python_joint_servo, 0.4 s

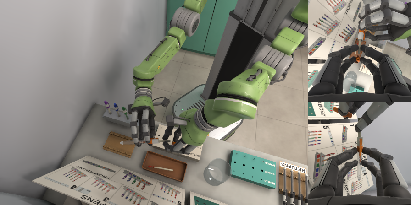R joints -19 3 38 48 102 -42 -67, 653 158 249, 57 82 0, 20 -14 97, 7, tips 18 -11 146, 18 12 146, -18 10 146, -18 -12 146. L joints 11 -10 75 57 64 -126 95, 588 214 265, 38 -27 -89, -57 -82 0, 2, tips 18 8 148, 18 -10 147, -18 -16 150, -18 8 149. Torso joints 757. Base. Camera 745 354 833, -29 -42 -86, -80 59 -2
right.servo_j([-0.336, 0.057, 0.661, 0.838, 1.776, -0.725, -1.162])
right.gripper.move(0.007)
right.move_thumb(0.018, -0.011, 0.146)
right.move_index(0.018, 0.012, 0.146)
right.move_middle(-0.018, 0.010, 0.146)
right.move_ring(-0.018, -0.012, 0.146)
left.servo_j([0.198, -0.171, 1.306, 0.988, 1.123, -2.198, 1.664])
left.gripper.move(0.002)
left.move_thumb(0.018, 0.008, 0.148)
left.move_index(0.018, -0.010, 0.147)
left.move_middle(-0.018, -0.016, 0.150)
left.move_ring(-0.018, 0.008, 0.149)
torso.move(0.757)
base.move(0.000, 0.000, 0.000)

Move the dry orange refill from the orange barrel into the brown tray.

right.servo_j([-0.346, 0.058, 0.652, 0.797, 1.847, -0.717, -1.018])
right.gripper.move(0.000)
right.move_thumb(0.018, 0.005, 0.138)
right.move_index(0.018, -0.009, 0.135)
right.move_middle(-0.019, -0.011, 0.135)
right.move_ring(-0.019, 0.008, 0.137)
left.servo_j([0.118, 0.009, 1.360, 0.715, 1.107, -2.423, 1.840])
left.gripper.move(0.000)
left.move_thumb(0.018, 0.007, 0.144)
left.move_index(0.018, -0.002, 0.144)
left.move_middle(-0.018, -0.006, 0.147)
left.move_ring(-0.018, 0.000, 0.146)
